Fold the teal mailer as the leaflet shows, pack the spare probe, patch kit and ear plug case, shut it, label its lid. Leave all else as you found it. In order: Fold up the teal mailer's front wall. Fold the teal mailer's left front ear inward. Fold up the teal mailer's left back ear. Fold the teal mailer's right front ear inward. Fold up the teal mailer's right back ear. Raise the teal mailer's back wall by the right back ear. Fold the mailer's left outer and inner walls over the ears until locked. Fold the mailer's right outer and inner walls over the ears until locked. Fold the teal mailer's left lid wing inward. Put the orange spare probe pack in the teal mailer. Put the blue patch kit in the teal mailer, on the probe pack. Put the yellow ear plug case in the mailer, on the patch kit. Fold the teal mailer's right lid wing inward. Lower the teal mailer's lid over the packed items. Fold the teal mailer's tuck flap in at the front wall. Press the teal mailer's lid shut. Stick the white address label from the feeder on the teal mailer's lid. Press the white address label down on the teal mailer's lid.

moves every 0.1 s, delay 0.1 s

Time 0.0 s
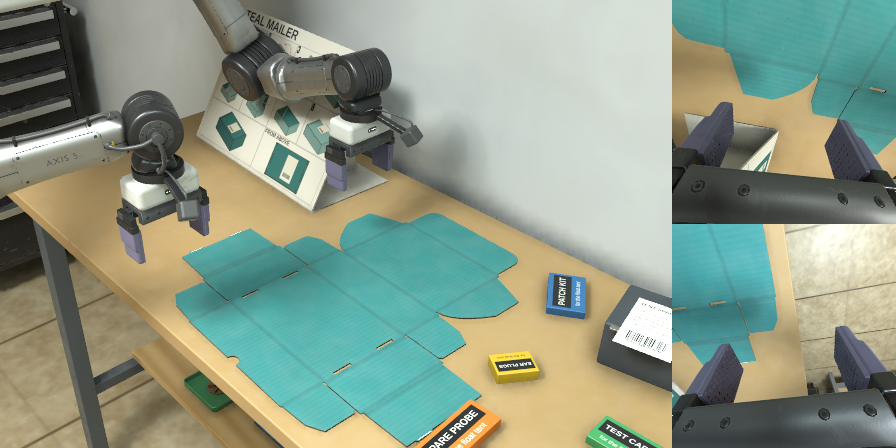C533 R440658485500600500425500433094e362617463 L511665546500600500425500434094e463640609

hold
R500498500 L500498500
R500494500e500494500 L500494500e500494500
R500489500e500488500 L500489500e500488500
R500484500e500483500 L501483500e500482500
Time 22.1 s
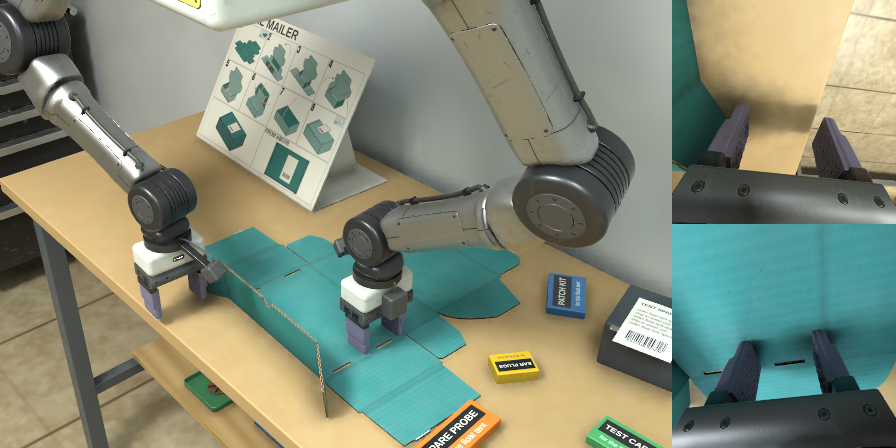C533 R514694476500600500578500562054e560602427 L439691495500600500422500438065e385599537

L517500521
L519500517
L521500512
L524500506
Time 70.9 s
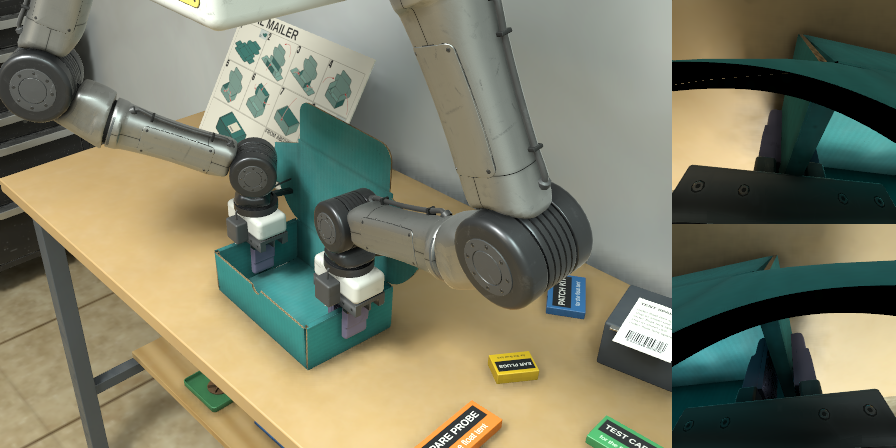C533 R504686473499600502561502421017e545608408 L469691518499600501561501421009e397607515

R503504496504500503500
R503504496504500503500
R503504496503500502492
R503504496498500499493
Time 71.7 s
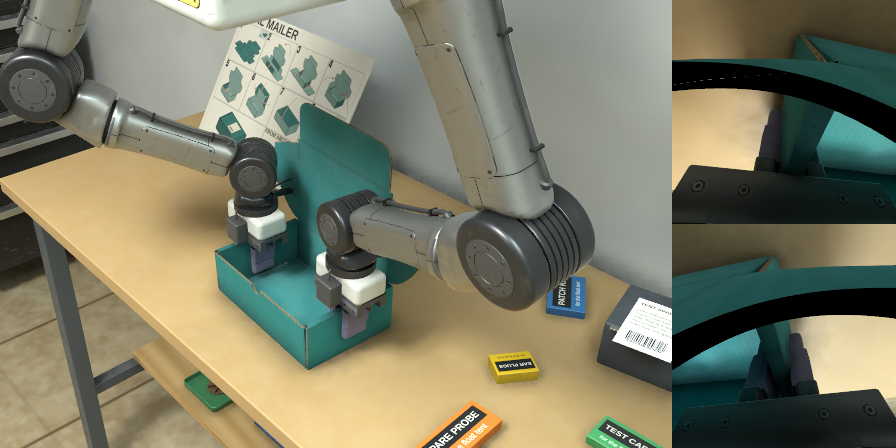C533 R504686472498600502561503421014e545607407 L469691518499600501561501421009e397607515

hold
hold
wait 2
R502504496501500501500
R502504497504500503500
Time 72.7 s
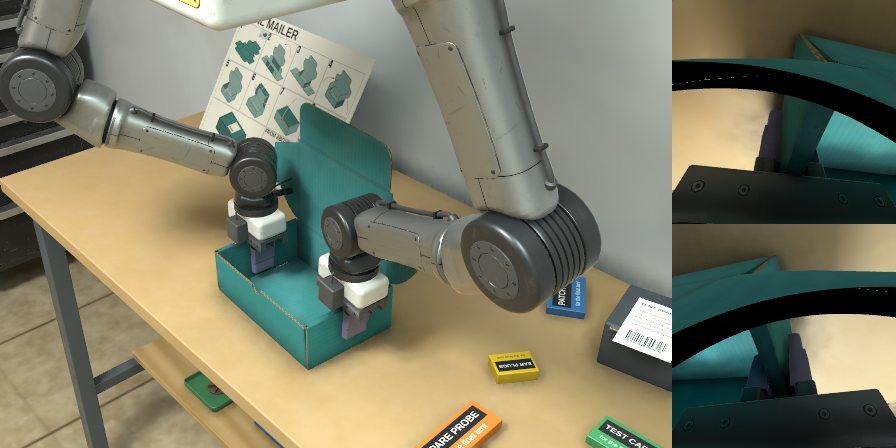C533 R504687472495600507561509421012e546607405 L469691518499600501561501421009e397607515

R502504497495500496500
R502504497496500497500
R502504497497500498500
hold
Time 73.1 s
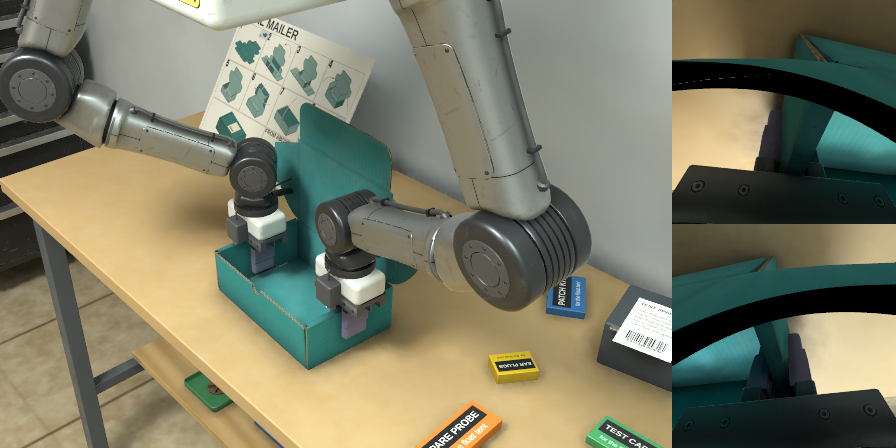C533 R504687472499600501561502421012e544608407 L469691518499600501561501421009e396607515

hold
R502503497501500501500
R501503498504500504500
R501503498505500504500e506496495
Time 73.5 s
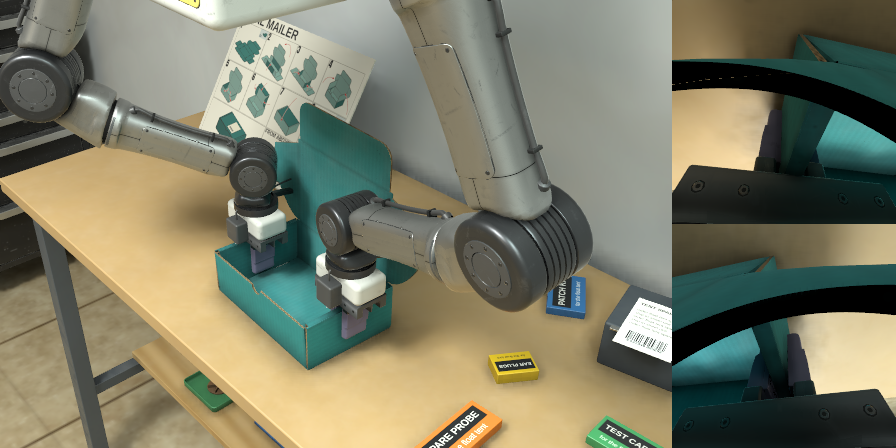C533 R505687472499600502561503421011e544608407 L469691518499600501561501421009e396607515

R501503498504500503500
R501503498500500500500
R502503497497500498500
R502503497496500497500
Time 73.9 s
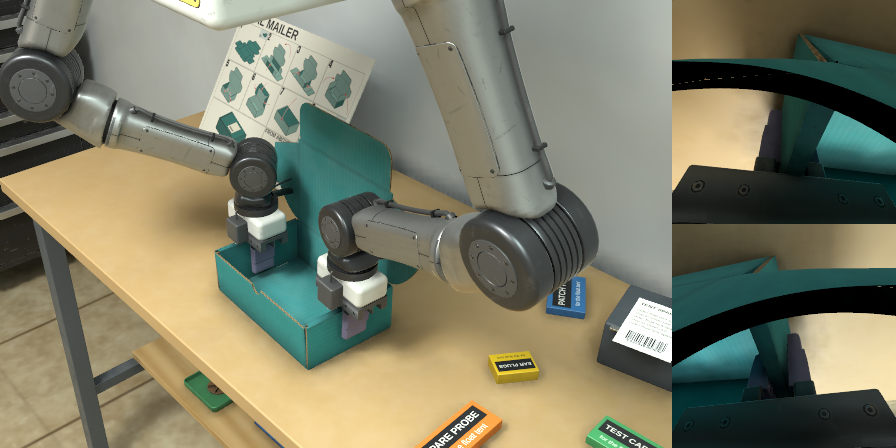C533 R504687472497600504561505421011e545607406 L469691518499600501561501421009e397607515

R502503497496500497500
hold
hold
hold
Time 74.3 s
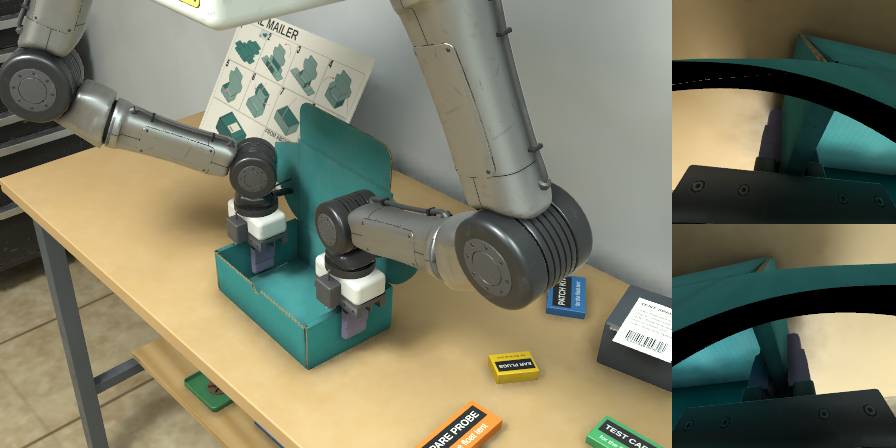C533 R505687472500600501561501421011e544608408 L469691518499600501561501421009e397607515

R502504497499500499506
R502505497
R502509497
R502513497
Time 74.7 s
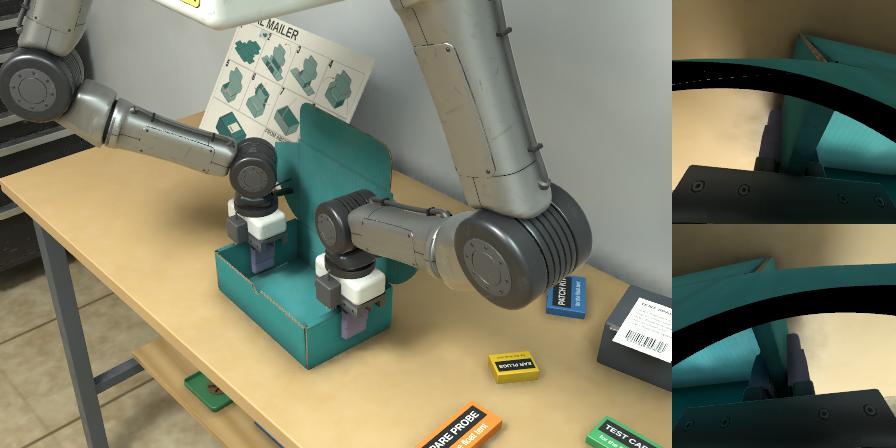C533 R505687472500600501561501421010e544608408 L469691518499600501561501421009e397607515

R502516497
R501512498
R501509498499500500508
R501508498
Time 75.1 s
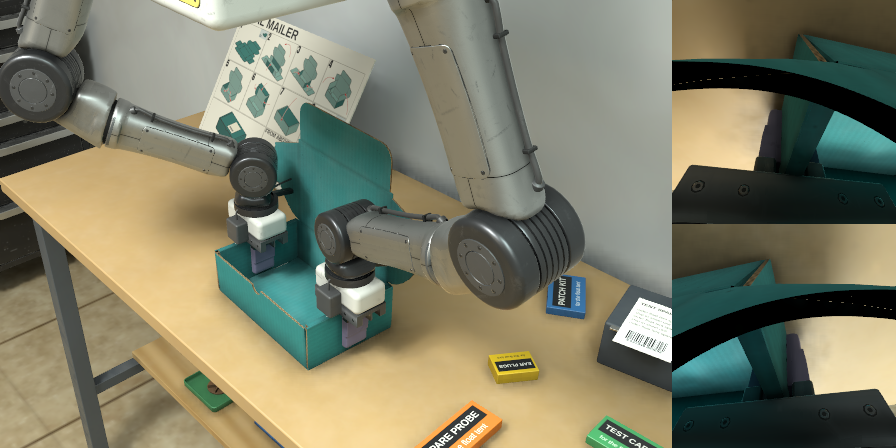C533 R505691472500600500561500421010e543608409 L469691518499600501561501421009e397607515

R501508498
hold
R501507498500500500500
hold
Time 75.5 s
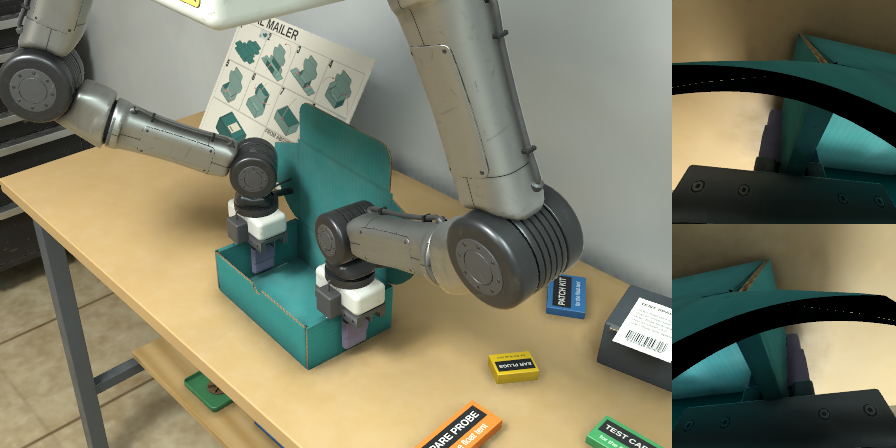C533 R505691472500600500561500421009e543609409 L469691518499600501561501421009e397607515

hold
R502507498499500499490 L499504501501500501510
L499502501501500501515
R502506498499500499500 L499498501
R502506497499500499500 L498491500
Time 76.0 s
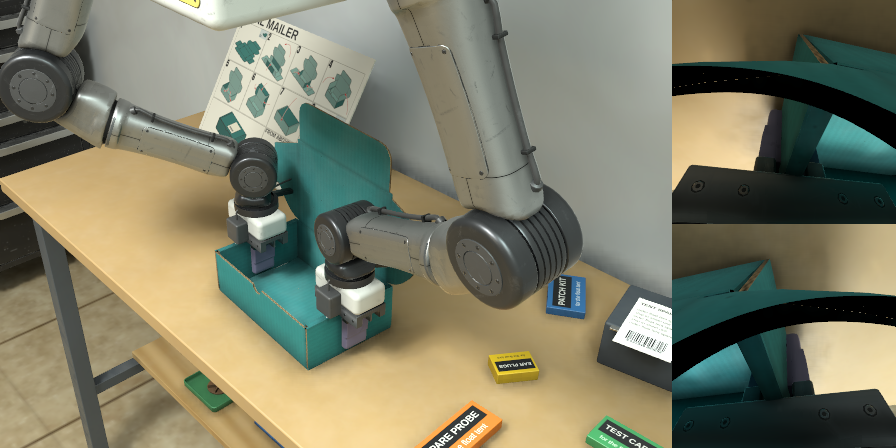C533 R505691472501600499561499421009e543609409 L469691518499600501561501421009e397607515

L496475497500500500500
L493460495e480490501
L491454495498498501500e479488501
L490457498494494501507
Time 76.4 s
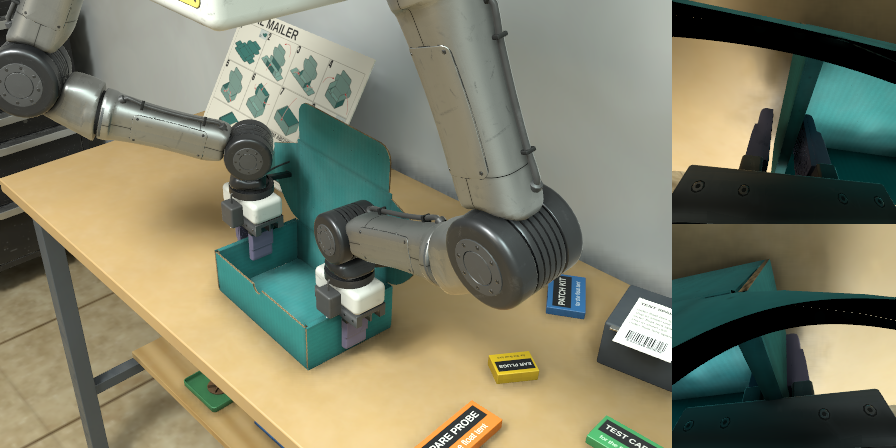C533 R505691472501600499561499421009e543609409 L467681517499600501561501421024e391604515

L488469505487487501500
L486482512481481502506
L486489515478478503500
L487491515478477503506
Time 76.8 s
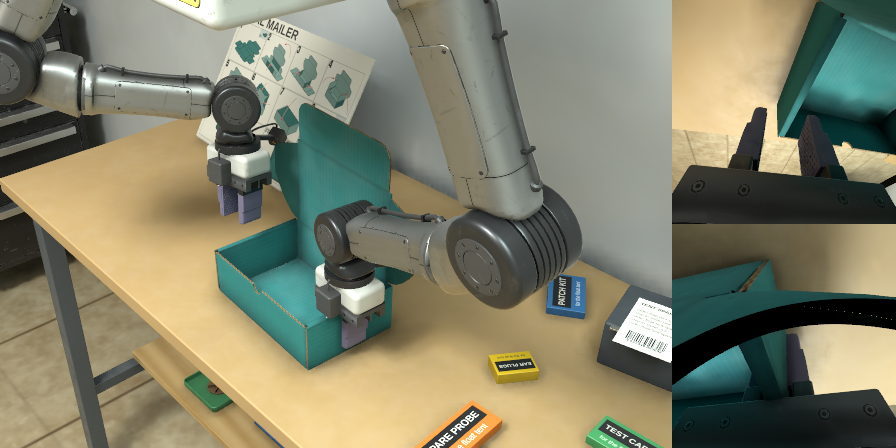C533 R505691472501600499561499421009e543609409 L462667519498599487571492430035e384600516

L487492516478476502500
L487491516477477502505
L488491517477477502500
L490490517477477502505
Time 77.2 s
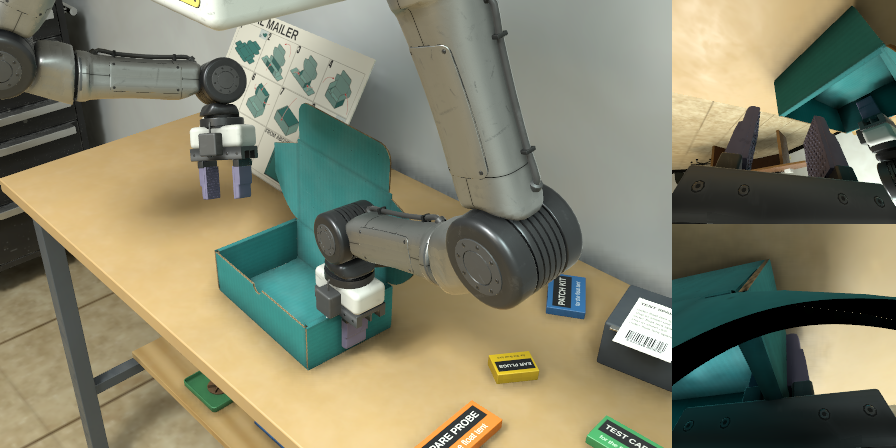C533 R505691472501600499561499421009e543609409 L456663526505589455591478465047e382598517

L494490518477477503500
L501490520478477503503
L514490523478478502500
L527489525478478502500
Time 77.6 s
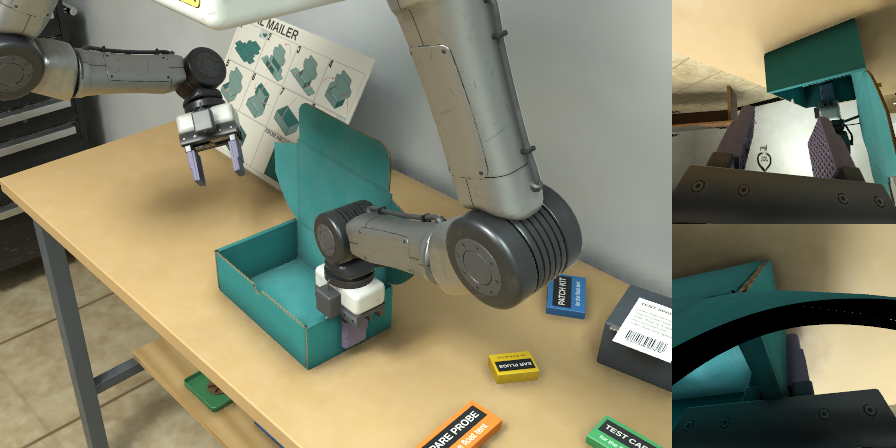C533 R505691472501600499561499421009e543609409 L453658535524567430597478512056e383599518

L539489527480480502500
L546491527482481502500e531517521
L549491528483482502500e531514522
L545491524484483502500
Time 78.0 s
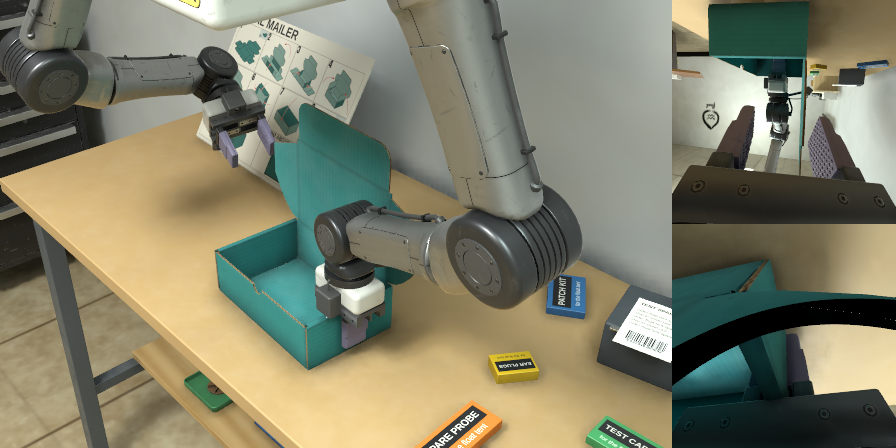C533 R505691472501600499561499421009e543609409 L466654545543547423589488543056e396607524

L538494504490489501500
L525499482
L507501478
L493501485
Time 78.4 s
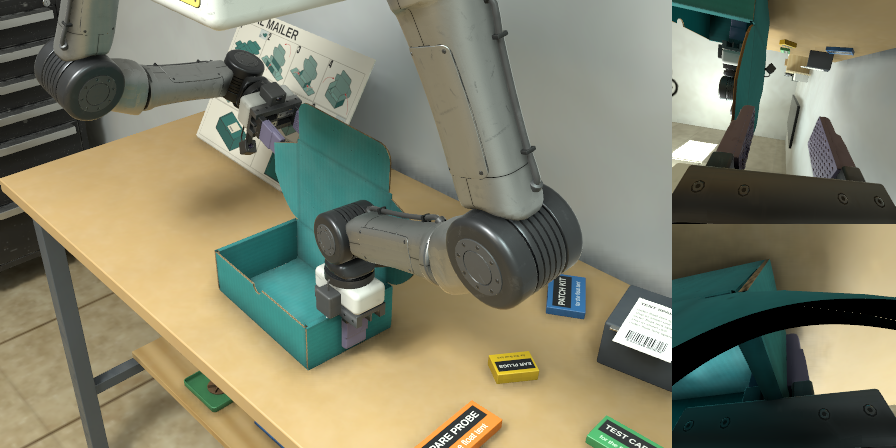C533 R505691472501600499561499421009e542609409 L485651549557534426579501561056e406611525

L484500487
L482500484
L484501482
L488500481
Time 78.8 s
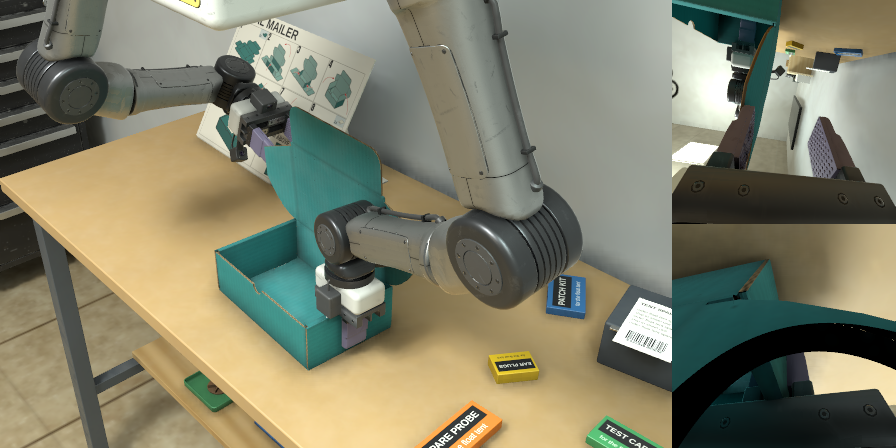C533 R505691472501600499561499421009e543609409 L480651542557535426579500561056e401609519

L494500480
L500500480
L505500481
R501506498 L509500483
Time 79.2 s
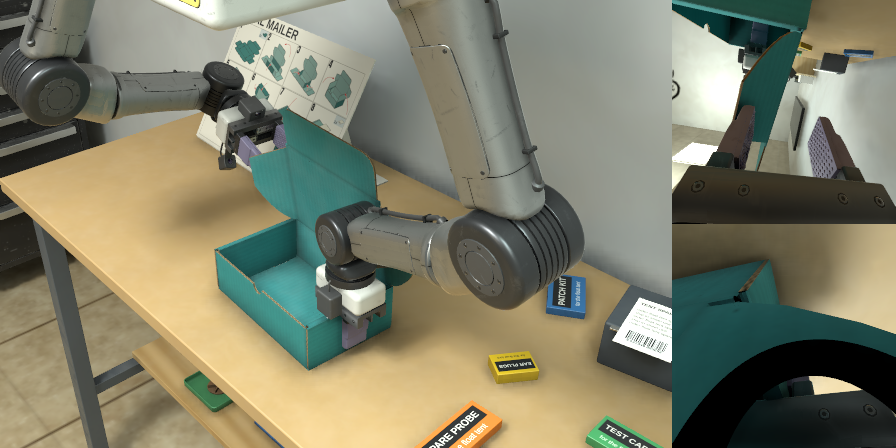C533 R505691472500600500561500421009e543608409 L477651535557535426579500561056e397607513

L513501486
L514501487500500500497
L512500486e508502489
L509500485
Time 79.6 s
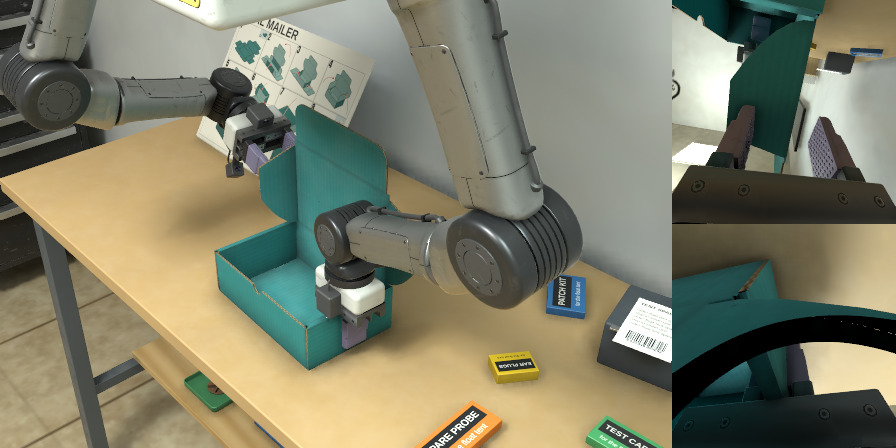C533 R505691472501600499561499421009e543609409 L481651528557535425580500561056e399608510

L508500484500500500490
L508500486500500500478
L509500489
L509500492500499500482
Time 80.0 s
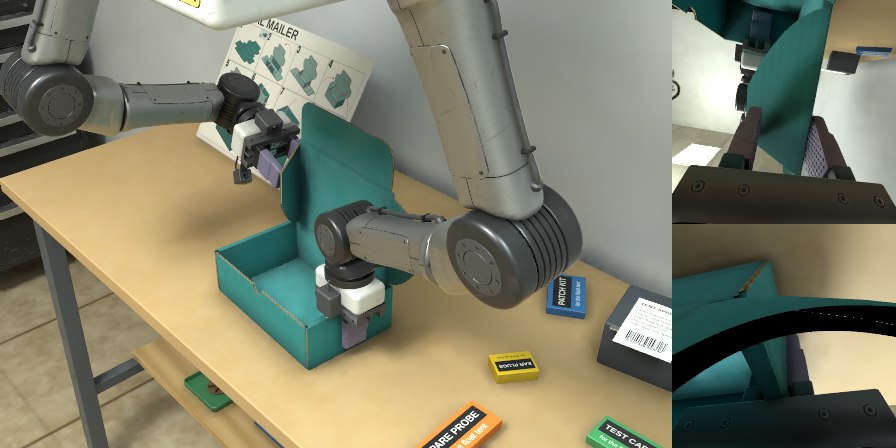C533 R505691472501600499561499421009e543609409 L485651522557535425580500561040e401608505

L509500495
L509500497500500500483
L508501499
L507501501499500500492
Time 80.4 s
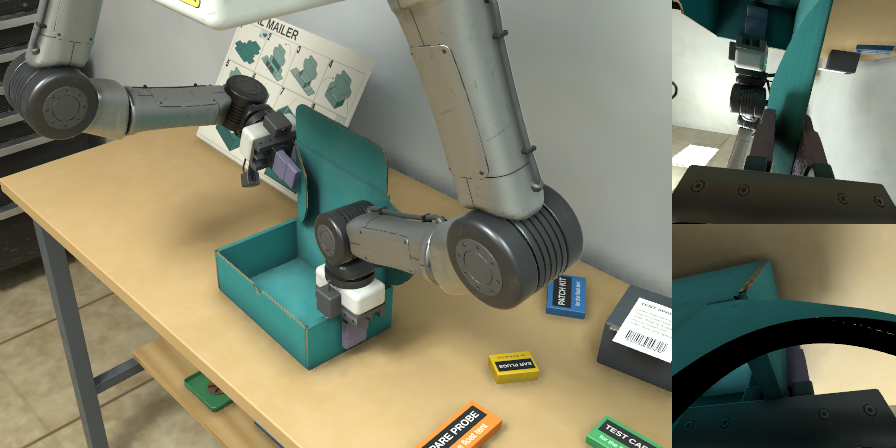C533 R505691472501600500561499421009e543609409 L489651520557535426579500561015e403609504

L505500501499500500494
L503500500
hold
hold
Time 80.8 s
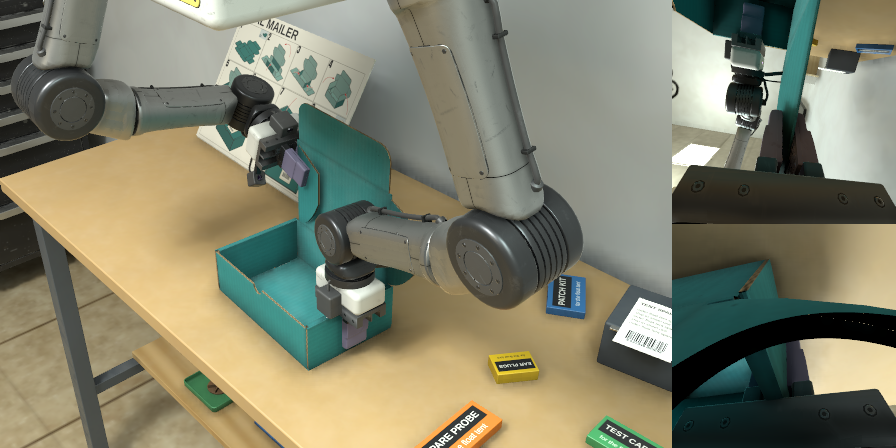C533 R505691472501600500561499421009e543609409 L490651521557534425580500561008e405609505

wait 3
R501504498499500499510
R501502498499500499515
R501499498 L501501499
R501492498
R500474500e509496496 L501502500
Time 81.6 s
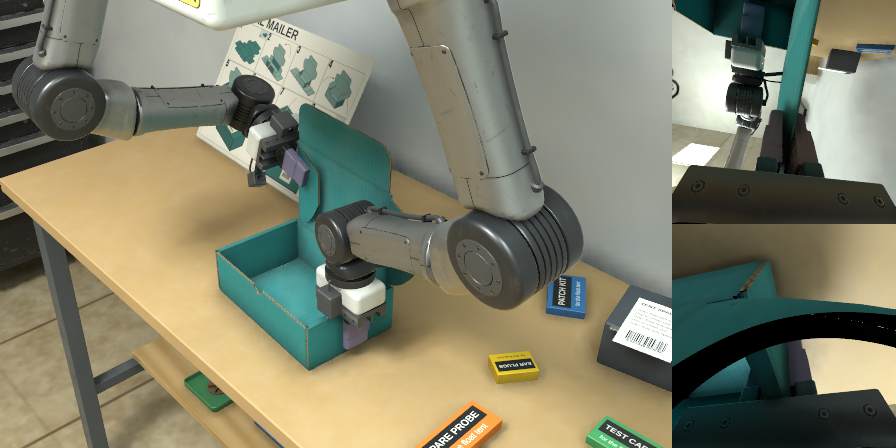C533 R505691471501600499561499421012e543609409 L490651521557534425580500560008e405610505

R500456499500500500504e514492492
R504451491e517488484
R508457480500499500511 L499501500
R516475464500497500500
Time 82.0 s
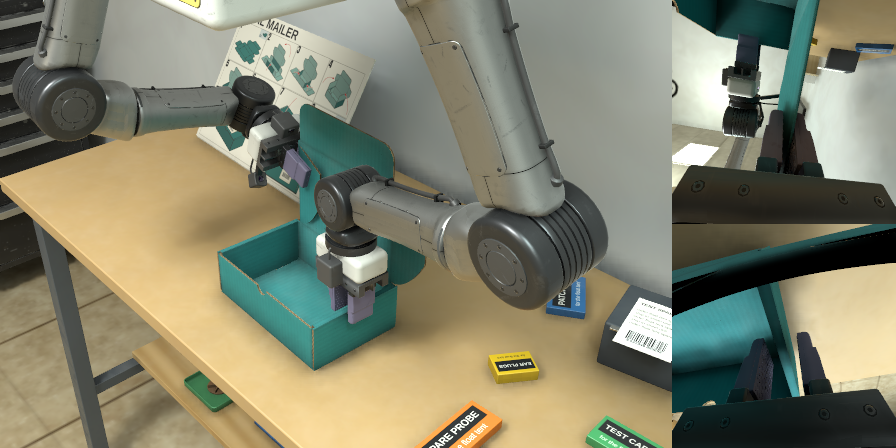C533 R505677471501600499561498421028e548605405 L491651521557534425579500561007e405610505

R523493450500497500514
R526502443500497501500e522465455
R526504443500497501515e521462459
R526505444501496500500e517461462
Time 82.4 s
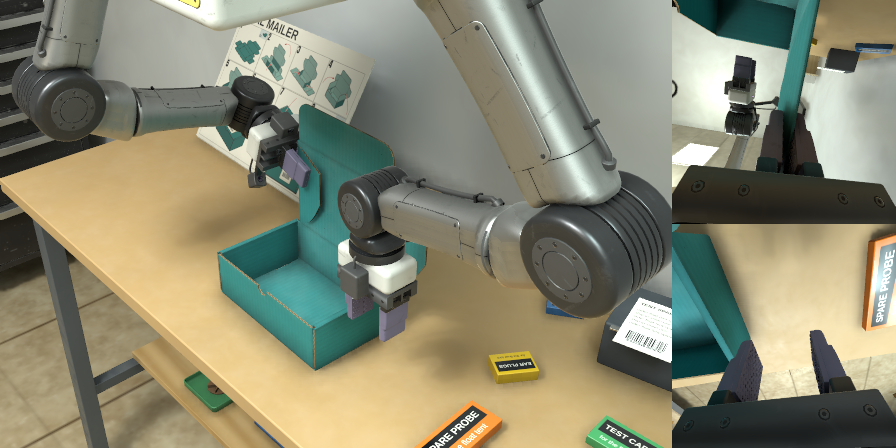C533 R513669453501600499564498423051e557593387 L491651521557534425579500561007e405610505

R525505443501496500515e514460464
R525505442500497501500e512460468
R524505447500497501500e509464474
R515503468e505478485
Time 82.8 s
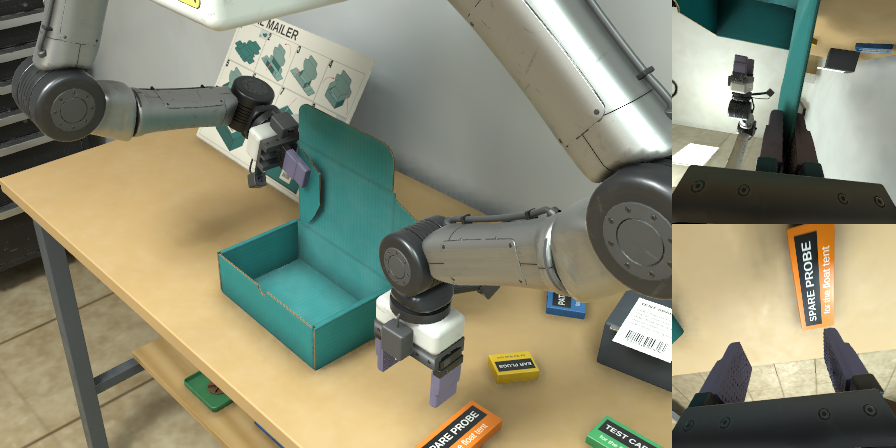C533 R524671428501600500568499426074e563576372 L491651521557534425579500561007e405610505

R505501489
hold
hold
hold
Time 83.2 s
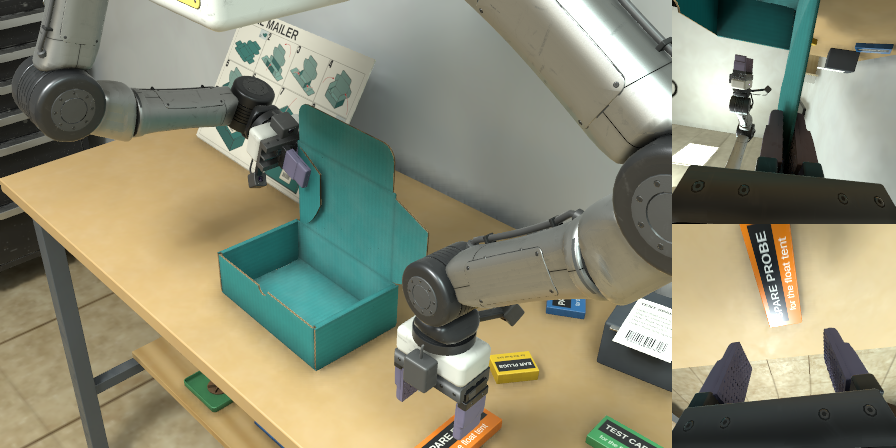C533 R529672417500600500569500428074e564570368 L491651521557534426579500561007e405610505

hold
hold
R500500501
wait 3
R507511507
R514523513
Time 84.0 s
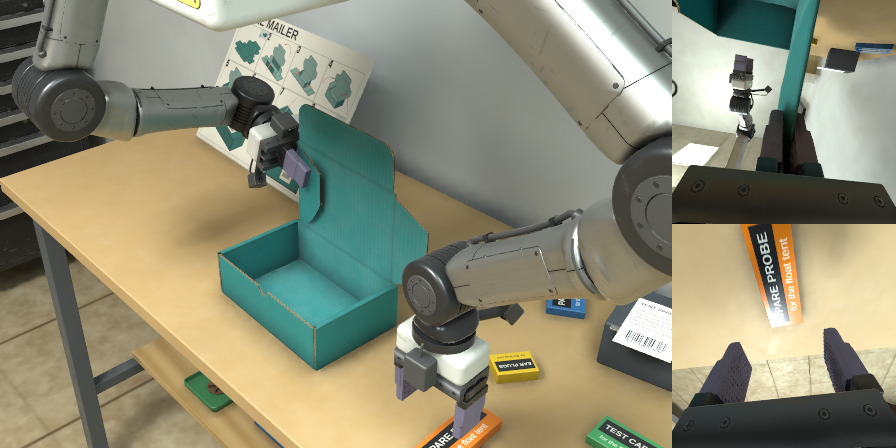C533 R529672417500600500569500428074e564570368 L491651520557534425579500561007e405610505

R516527516
R514526514
R510525511
R507525507
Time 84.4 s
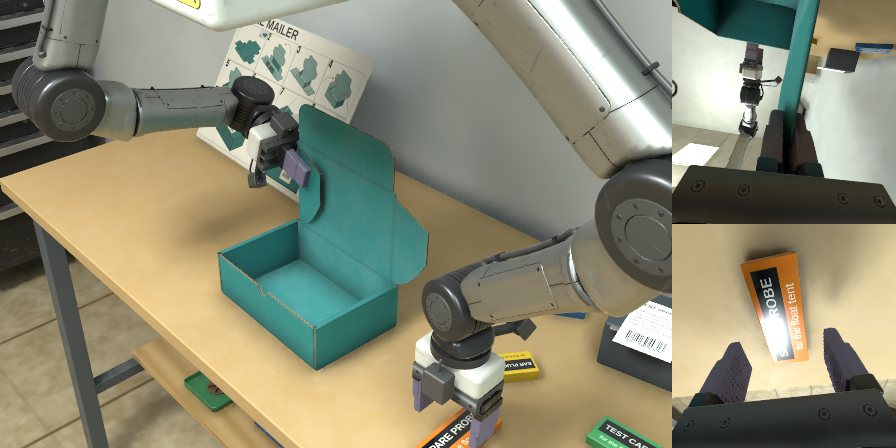C533 R536684424500600500569500428074e564577374 L491651521557534425579500561007e405610505

R503525503
R501523500e496513511
R500514499
hold
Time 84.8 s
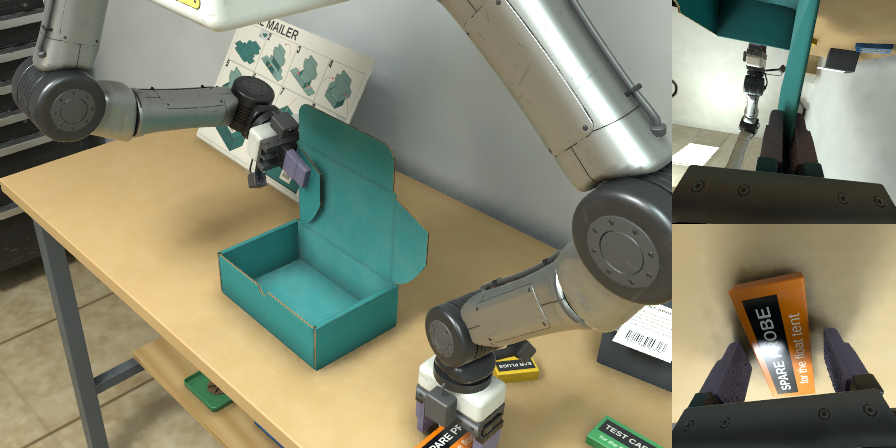C533 R537694425500600500569500428074e562584379 L491651521557534425579500561007e405610505

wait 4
R500500499
hold
hold
hold
R500500500500500500467
hold
hold
hold
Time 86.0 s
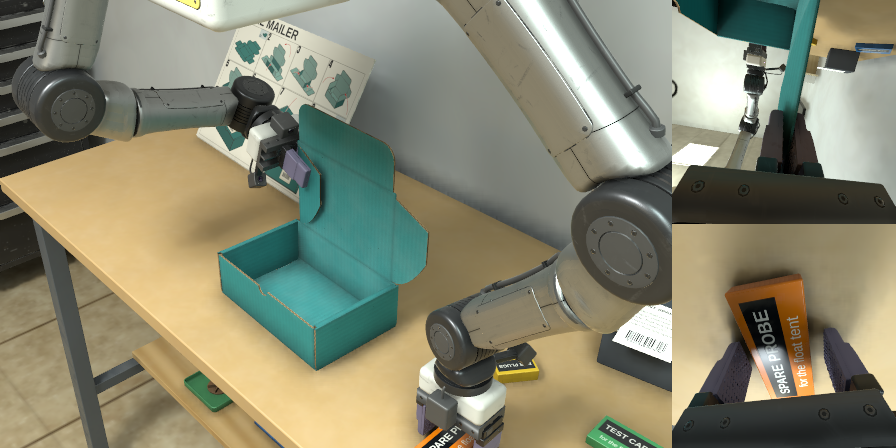C533 R537694424500600500569500428074e562584380 L491651521557534425579500561007e405610505

hold
hold
hold
hold
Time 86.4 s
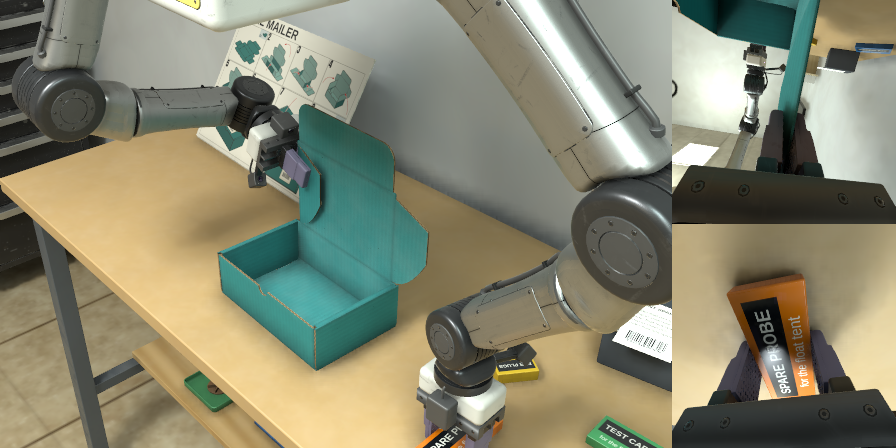C533 R537694424500600500569500428049e562584380 L491651521557534425579500561007e405610505

R500487500
R499466500
R499452501500498500490
R498449503500494500500
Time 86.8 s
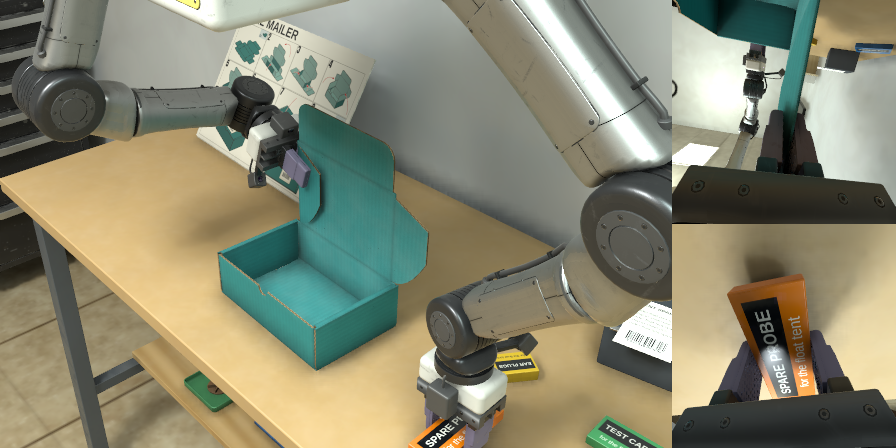C533 R537690424500600500569500428049e564580377 L491651521557534425579500561007e405610505

R497457506500489500500
R495470510500483500500e511488502
R493482513500478500500
R492489514500476500500
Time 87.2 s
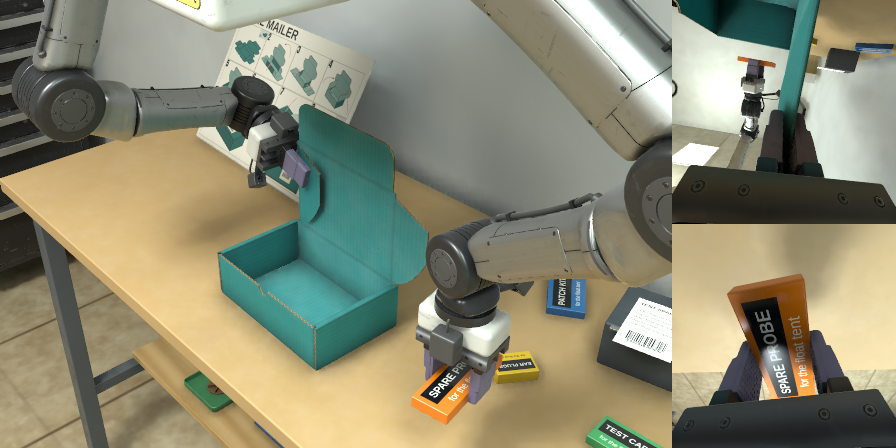C533 R536670426500600500578500437048e569571373 L491651521557534425579500561007e405610505

R491493514500475500500
R492495514500474500500
R492497515499474500500
R492498515499474500500
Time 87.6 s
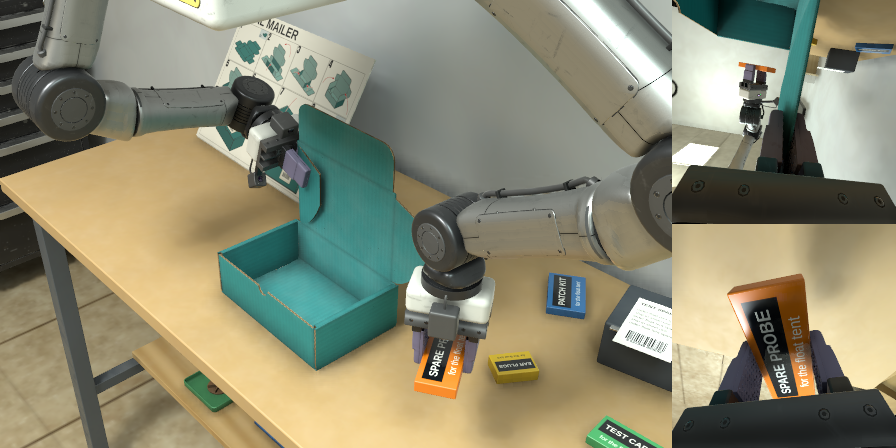C533 R532665433501600500597500474048e571573377 L491651521557534425579500561007e405610505

R491499516500473500500
R490499516500473500500e507510521
R489499519500473500500e507511525
R488499521500473500500e505512527
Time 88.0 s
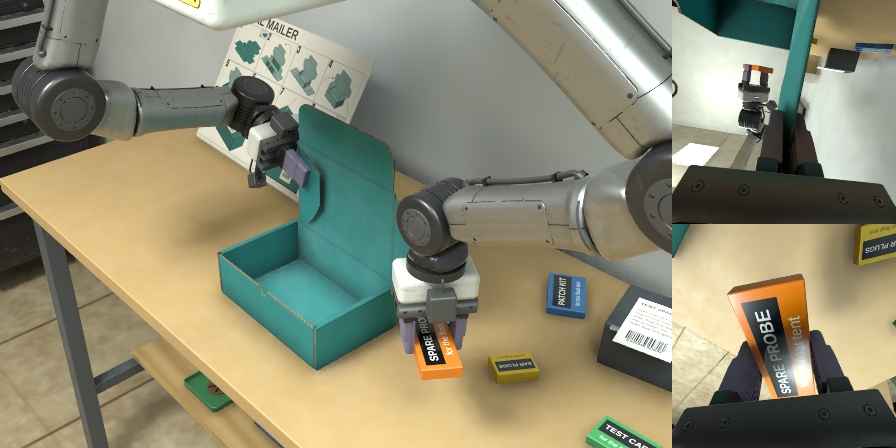C533 R529665439501600500600499510048e573578385 L491651521557534425579500561007e405610505

R484500525500473501500
R479500531500474500500
R473500538500479500500
R468501543500487500500
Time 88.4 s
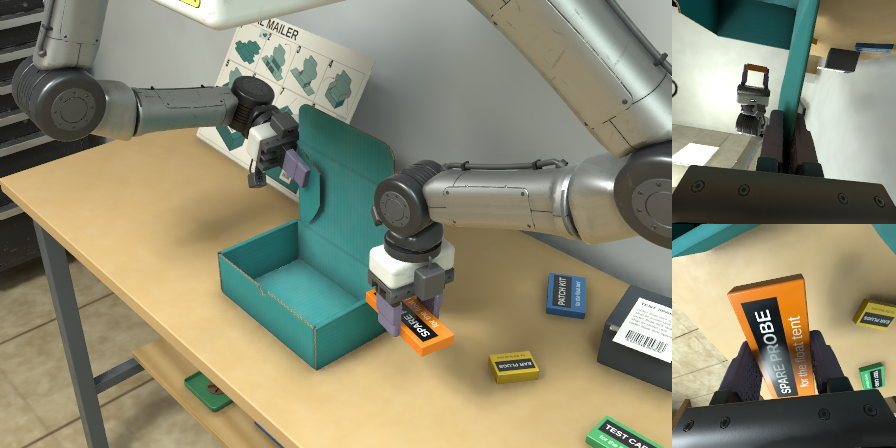C533 R522665451500600500585500553048e575585399 L491651521557534425579500561007e405610505

R464501546500494500500e482529552
R463501547
R463501548
R463501546
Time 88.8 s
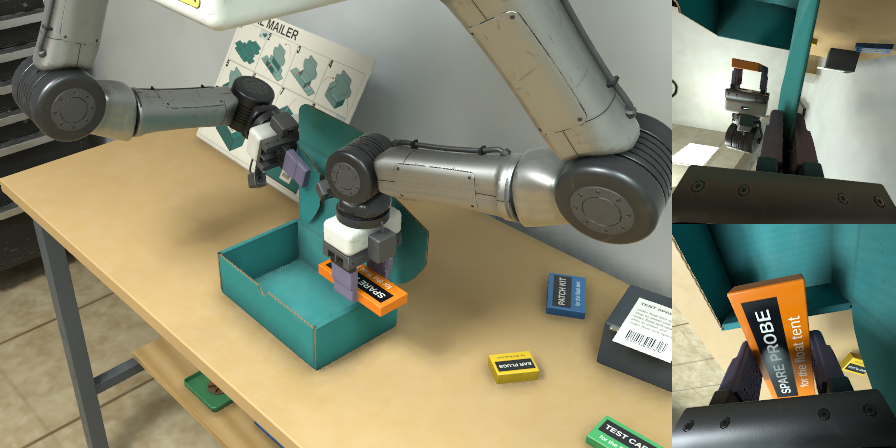C533 R507665471501600500577499564048e567597421 L491651521557534425579500561007e405610505

R465505544
R469514540e468514540
R476526530
R487537515
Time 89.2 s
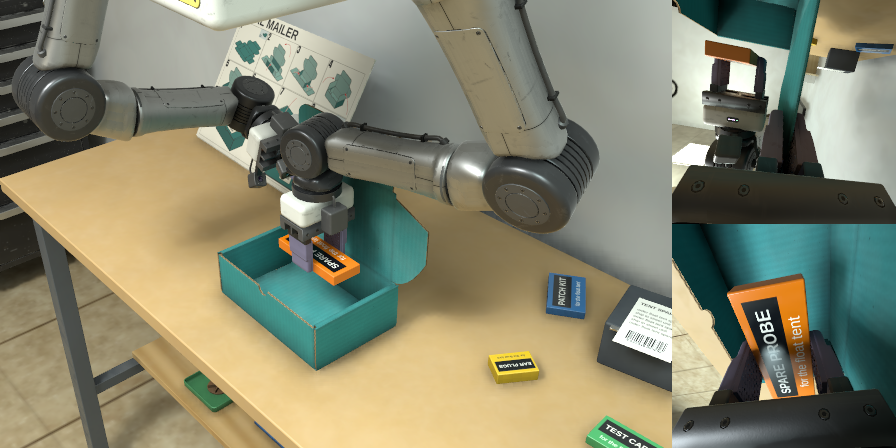C533 R492669491501600500577500563048e553605440 L491651521557534425579500561007e405610505

R496544504
R501547500
R501539499
R501524498
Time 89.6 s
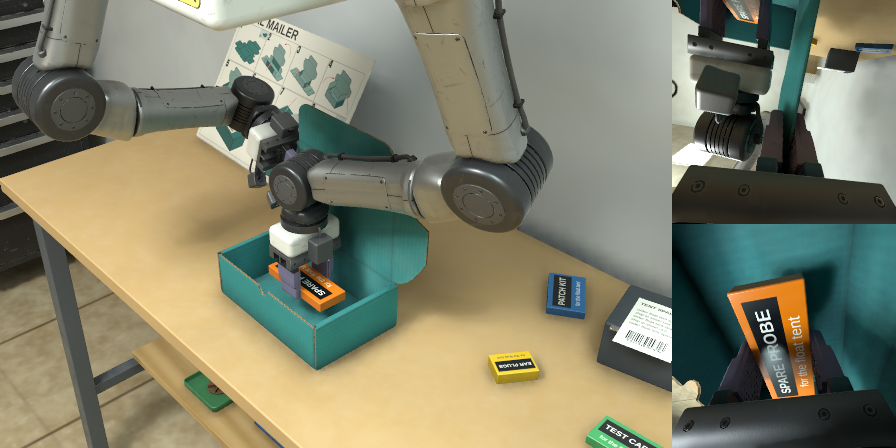C533 R489684496500600500578500563048e544609444 L491651521557534425579500561007e405610505

R500511499
hold
hold
hold
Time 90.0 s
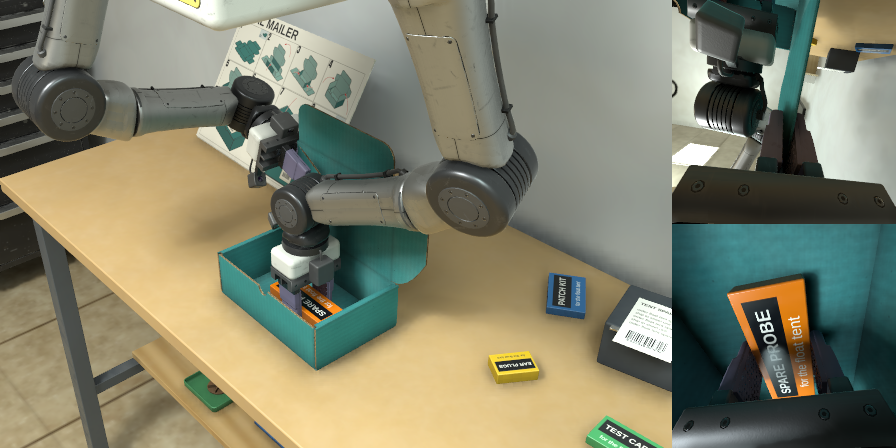C533 R489694495500600500577500563048e541610444 L491651521557534425579500561007e405610505

R500500499500500500514
hold
hold
hold
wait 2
